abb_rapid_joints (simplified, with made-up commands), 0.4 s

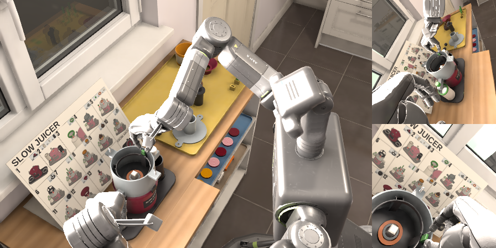R joints 126 25 -103 110 78 -92 107, 486 -78 1015, 3 -1 -100, 91 -41 3, 6, tips 15 33 124, 15 63 126, 7 44 65, -10 42 58, -22 41 53. L joints 102 49 -48 81 114 -107 -31, 461 261 1153, 0 -1 -100, -20 98 -1, 32, tips 15 -23 124, 24 -70 125, 6 -70 125, -10 -40 66, -22 -39 59. Torso joints 220. Base. Camera 261 667 1957, 8 -67 -74, -99 -13 0
T_ROB_R: MoveAbsJ [126.3,24.8,-102.8,110.4,78.2,-92.1,106.8], v10, fine, tool0;
T_ROB_R: g_MoveTo 5.7;
T_ROB_R: Set_thumb [14.8,32.7,124.0];
T_ROB_R: Set_index [15.3,62.6,125.6];
T_ROB_R: Set_middle [6.8,44.2,65.4];
T_ROB_R: Set_ring [-10.2,42.3,58.0];
T_ROB_R: Set_little [-22.1,40.6,52.6];
T_ROB_L: MoveAbsJ [102.2,49.1,-48.0,81.4,113.8,-106.8,-31.4], v10, fine, tool0;
T_ROB_L: g_MoveTo 31.6;
T_ROB_L: Set_thumb [15.0,-23.4,124.1];
T_ROB_L: Set_index [23.9,-69.9,125.2];
T_ROB_L: Set_middle [6.4,-70.0,124.9];
T_ROB_L: Set_ring [-10.0,-40.2,66.0];
T_ROB_L: Set_little [-21.7,-39.4,59.5];
Set_torso [219.6];
Set_base [0.0,0.0,0.0];

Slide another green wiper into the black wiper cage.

T_ROB_R: MoveAbsJ [131.6,35.2,-101.8,115.0,81.3,-93.3,100.0], v200, fine, tool0;
T_ROB_R: g_MoveTo 8.4;
T_ROB_R: Set_thumb [14.7,30.7,124.7];
T_ROB_R: Set_index [14.8,62.8,125.6];
T_ROB_R: Set_middle [6.8,44.2,67.4];
T_ROB_R: Set_ring [-10.1,43.0,62.2];
T_ROB_R: Set_little [-20.9,38.6,55.8];
T_ROB_L: MoveAbsJ [102.1,49.2,-48.0,81.5,113.8,-106.7,-31.4], v10, fine, tool0;
T_ROB_L: g_MoveTo 32.0;
T_ROB_L: Set_thumb [14.8,-23.5,124.1];
T_ROB_L: Set_ring [-10.1,-40.2,66.2];
T_ROB_L: Set_little [-21.0,-39.4,58.8];
Set_torso [220.5];
Set_base [0.1,0.0,0.0];
